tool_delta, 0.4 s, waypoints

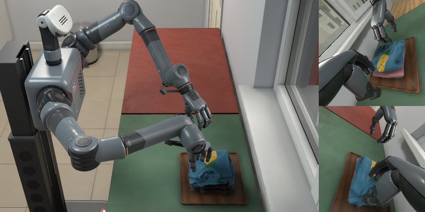R 126 1092 1163, 2 100 -3, 40 2 92, 47, tips 17 15 124, 26 79 125, 6 78 124, -15 78 121. L 140 1069 1375, 15 98 -10, -59 17 79, 46, tips 17 -16 123, 26 -78 125, 6 -78 125, -15 -78 121. Base. Camera 1224, -1 58 81, 100 1 0

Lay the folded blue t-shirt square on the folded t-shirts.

R481466486505503531501t500500500i500500500m500500500r500500500 L500500500500500500499t500500500i500500500m500500500r500500500 B500500500
